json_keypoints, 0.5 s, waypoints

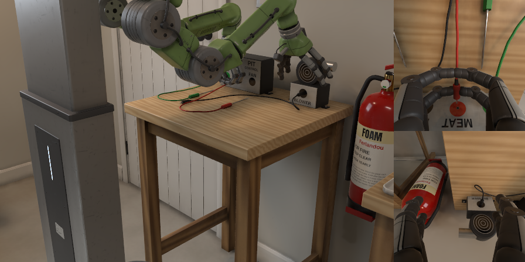R 537 -249 141, 47 -5 -88, 1 100 -6, 126, tips 18 -74 147, 18 74 147, -18 74 147, -18 -74 147. L 597 122 32, -2 0 -100, 2 100 0, 0, tips 19 -4 128, 18 -13 128, -18 -15 130, -18 6 129. Base. Camera -568 -978 454, 63 69 -36, 74 -68 -1
{"right": {"points": [481.2, -242.8, 246.9, 537.1, -322.1, 145.3, 537.8, -176.2, 137.0], "thumb": [18.3, -74.0, 146.8], "index": [18.4, 74.4, 146.7], "middle": [-18.4, 74.0, 146.6], "ring": [-18.4, -74.1, 146.8]}, "left": {"points": [599.0, 122.0, 152.4, 596.9, 131.9, 32.4, 596.5, 111.9, 32.4], "thumb": [18.7, -3.7, 127.8], "index": [18.4, -13.0, 127.7], "middle": [-18.4, -15.1, 129.5], "ring": [-18.4, 6.1, 129.1]}, "base": [0.0, 0.0, 0.000]}

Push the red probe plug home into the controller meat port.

{"right": {"points": [481.4, -242.9, 246.8, 537.2, -322.2, 145.1, 538.0, -176.3, 136.8], "thumb": [18.4, -73.9, 146.9], "index": [18.4, 74.3, 146.8], "middle": [-18.4, 73.9, 146.7], "ring": [-18.4, -73.5, 147.0]}, "left": {"points": [621.6, 124.7, 152.3, 618.6, 134.8, 32.3, 618.0, 114.8, 32.3], "thumb": [18.7, -22.7, 108.7], "index": [18.4, 17.1, 103.1], "middle": [-18.4, 21.6, 98.6], "ring": [-18.4, -28.0, 96.8]}, "base": [0.1, 0.0, 0.000]}
